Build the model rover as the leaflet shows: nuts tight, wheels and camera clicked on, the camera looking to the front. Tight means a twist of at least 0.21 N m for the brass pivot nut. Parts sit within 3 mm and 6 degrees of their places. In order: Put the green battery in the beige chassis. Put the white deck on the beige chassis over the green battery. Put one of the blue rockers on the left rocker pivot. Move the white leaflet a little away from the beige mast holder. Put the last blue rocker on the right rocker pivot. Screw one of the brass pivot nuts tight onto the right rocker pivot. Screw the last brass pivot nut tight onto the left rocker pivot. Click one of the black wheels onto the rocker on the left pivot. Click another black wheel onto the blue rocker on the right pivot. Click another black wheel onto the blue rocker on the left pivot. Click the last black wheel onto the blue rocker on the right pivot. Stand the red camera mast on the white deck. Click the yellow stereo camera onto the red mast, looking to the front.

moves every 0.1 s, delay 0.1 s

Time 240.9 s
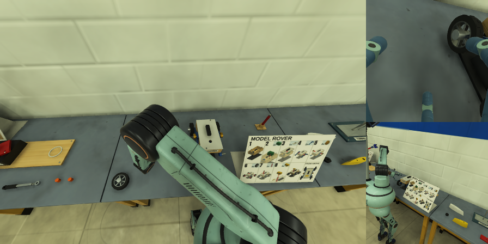C551 R481671343534549581588515454113t500435647i555532647m444533647e485555281

R459494455501496528500
R458494456500497526500
R457494456500498525500
R456495457501499524500
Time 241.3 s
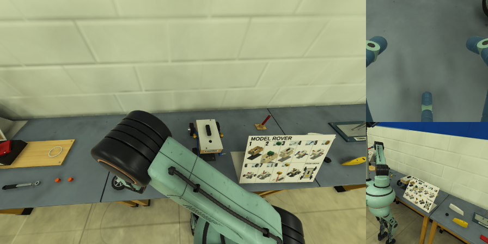C551 R465669326511555583579545459113t500435647i555532647m444532647e483550270

R456497457500500523500
R457498455499501523500
R459500454499502522500
R460503454498503522500
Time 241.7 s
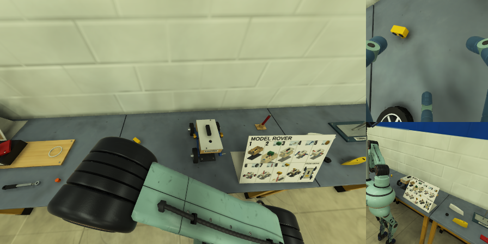C551 R444667304490555583555572459113t500435647i555532647m444532647e477550251

R463506455497503521500
R466507458497502519500
R470510465497502517500
R473513474496502515500
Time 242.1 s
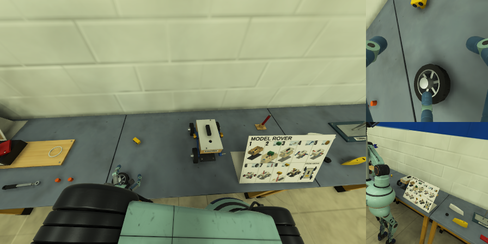C551 R428670286478553582530584454113t500435647i555532647m444532647e472555239

R479514489497501511500
R486514502498501506500
R493509507
R498503504
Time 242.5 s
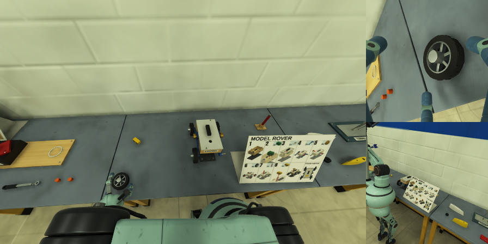C551 R420676282473552581517585450113t500435647i555532647m444532647e469562238

hold
hold
R495508508500499500500
R491516516
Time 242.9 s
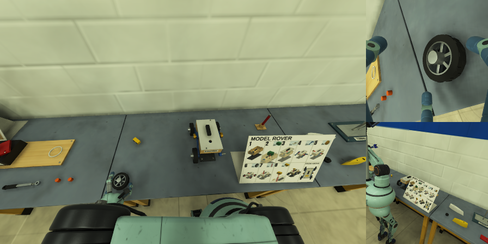C551 R419676283473553581517585450113t500435647i555532647m444532647e469562238

R492516518499500499500
R494511515
R495507512
R497505509
